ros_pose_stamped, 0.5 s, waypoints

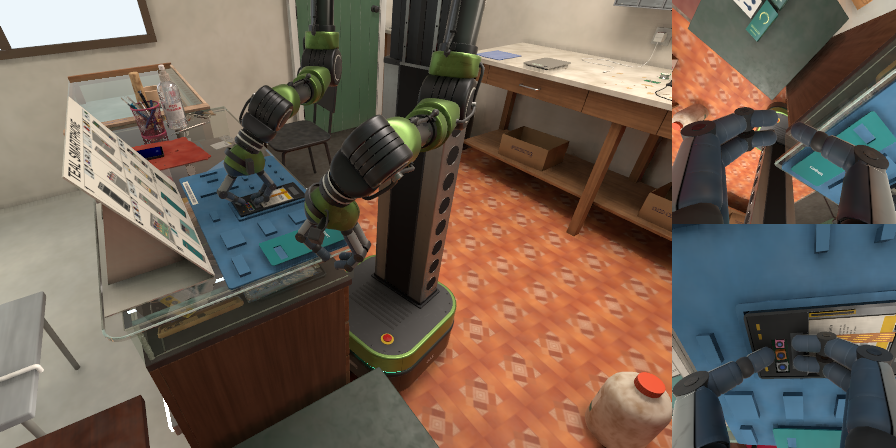R 504 -46 13, 7 -1 -100, -97 24 -7, 17, tips 0 -18 128, 12 16 128, -12 16 128. L 534 286 57, 0 0 -100, 41 -91 0, 13, tips 0 16 130, 12 -14 131, -12 -14 131. Base. Camera 862 657 501, -54 -60 -59, -73 69 -3
right_pose: {position: {x: 0.5037, y: -0.0465, z: 0.0126}, orientation: {x: -0.616, y: 0.787, z: -0.026, w: 0.023}}
right_gripper: {position: 0.0167}
right_thumb: {thumb_x: 0.0000, thumb_y: -0.0179, thumb_z: 0.1275}
right_index: {index_x: 0.0115, index_y: 0.0159, index_z: 0.1281}
right_middle: {middle_x: -0.0115, middle_y: 0.0161, middle_z: 0.1282}
left_pose: {position: {x: 0.5342, y: 0.2859, z: 0.0571}, orientation: {x: 0.978, y: 0.208, z: 0.001, w: 0.002}}
left_gripper: {position: 0.0127}
left_thumb: {thumb_x: 0.0000, thumb_y: 0.0156, thumb_z: 0.1296}
left_index: {index_x: 0.0115, index_y: -0.0143, index_z: 0.1307}
left_middle: {middle_x: -0.0115, middle_y: -0.0142, middle_z: 0.1307}
base: {forward: 0.0000, left: 0.0000, turn_left: 0.000}

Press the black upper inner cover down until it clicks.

right_pose: {position: {x: 0.4959, y: -0.0695, z: 0.0347}, orientation: {x: -0.616, y: 0.787, z: -0.025, w: 0.019}}
right_gripper: {position: 0.0225}
right_thumb: {thumb_x: 0.0000, thumb_y: -0.0196, thumb_z: 0.1297}
right_index: {index_x: 0.0115, index_y: 0.0193, index_z: 0.1305}
right_middle: {middle_x: -0.0115, middle_y: 0.0195, middle_z: 0.1305}
left_pose: {position: {x: 0.5320, y: 0.2714, z: 0.0566}, orientation: {x: 0.979, y: 0.204, z: -0.001, w: 0.002}}
left_gripper: {position: 0.0561}
left_thumb: {thumb_x: 0.0000, thumb_y: 0.0409, thumb_z: 0.1397}
left_index: {index_x: 0.0115, index_y: -0.0394, index_z: 0.1407}
left_middle: {middle_x: -0.0115, middle_y: -0.0393, middle_z: 0.1407}
base: {forward: 0.0002, left: -0.0001, turn_left: 0.000}
